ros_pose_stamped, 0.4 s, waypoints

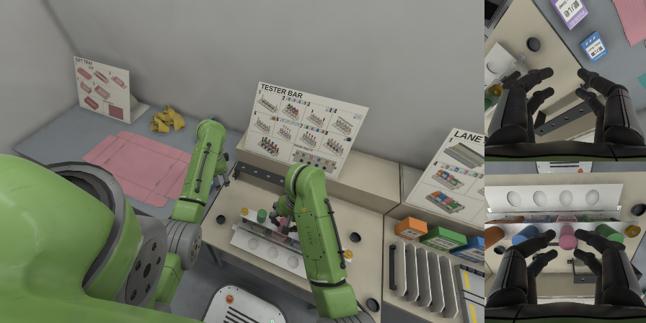R 389 -2 189, 0 0 -100, -1 100 0, 28, tips 19 -22 146, 18 22 146, -18 22 146, -18 -21 146. L 457 289 166, 0 0 -100, 65 76 0, 36, tips 19 26 146, 18 -26 146, -18 -26 147, -18 26 147. Base. Camera 101 31 848, 55 24 -80, 40 -92 0
right_pose: {position: {x: 0.3893, y: -0.0023, z: 0.1886}, orientation: {x: 0.003, y: -1.000, z: -0.002, w: 0.001}}
right_gripper: {position: 0.0278}
right_thumb: {thumb_x: 0.0188, thumb_y: -0.0216, thumb_z: 0.1461}
right_index: {index_x: 0.0184, index_y: 0.0222, index_z: 0.1461}
right_middle: {middle_x: -0.0184, middle_y: 0.0217, middle_z: 0.1458}
right_ring: {ring_x: -0.0184, ring_y: -0.0212, ring_z: 0.1461}
left_pose: {position: {x: 0.4565, y: 0.2889, z: 0.1661}, orientation: {x: 0.348, y: 0.938, z: -0.001, w: 0.000}}
left_gripper: {position: 0.0359}
left_thumb: {thumb_x: 0.0187, thumb_y: 0.0257, thumb_z: 0.1463}
left_index: {index_x: 0.0184, index_y: -0.0262, index_z: 0.1463}
left_middle: {middle_x: -0.0184, middle_y: -0.0265, middle_z: 0.1466}
left_ring: {ring_x: -0.0184, ring_y: 0.0258, ring_z: 0.1466}
base: {forward: 0.0000, left: 0.0000, turn_left: 0.000}

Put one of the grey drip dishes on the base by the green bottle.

right_pose: {position: {x: 0.4238, y: -0.0870, z: 0.2140}, orientation: {x: 0.000, y: -1.000, z: 0.000, w: 0.000}}
right_gripper: {position: 0.0274}
right_thumb: {thumb_x: 0.0181, thumb_y: -0.0213, thumb_z: 0.1465}
right_index: {index_x: 0.0184, index_y: 0.0224, index_z: 0.1467}
right_middle: {middle_x: -0.0184, middle_y: 0.0219, middle_z: 0.1465}
right_ring: {ring_x: -0.0184, ring_y: -0.0227, ring_z: 0.1463}
left_pose: {position: {x: 0.4534, y: 0.2840, z: 0.1594}, orientation: {x: 0.261, y: 0.965, z: -0.002, w: -0.001}}
left_gripper: {position: 0.0368}
left_thumb: {thumb_x: 0.0180, thumb_y: 0.0259, thumb_z: 0.1465}
left_index: {index_x: 0.0184, index_y: -0.0267, index_z: 0.1461}
left_middle: {middle_x: -0.0184, middle_y: -0.0259, middle_z: 0.1465}
left_ring: {ring_x: -0.0184, ring_y: 0.0256, ring_z: 0.1467}
base: {forward: 0.0004, left: 0.0000, turn_left: 0.000}
